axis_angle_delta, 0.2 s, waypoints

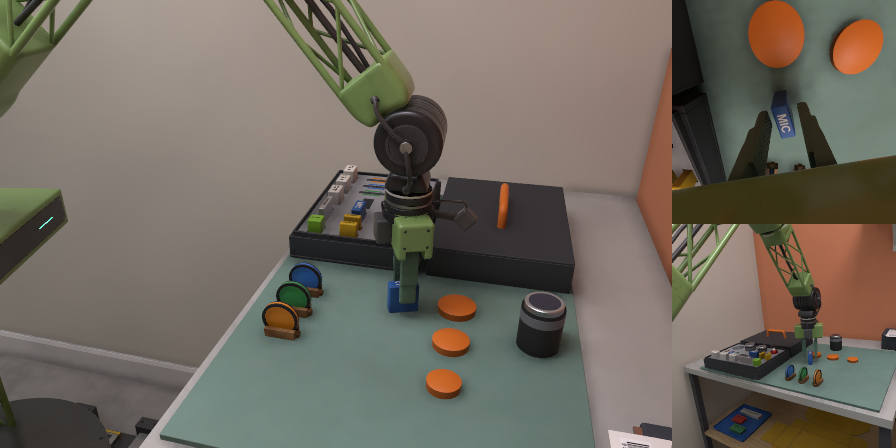R 884 -146 857, 0 0 -100, 16 -99 0, 34. Base. Camera 834 -883 1332, -6 90 -44, 100 6 -1

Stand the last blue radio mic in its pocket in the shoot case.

position: 0.0 0.0 -0.3
base: 0.0 0.0 0.0
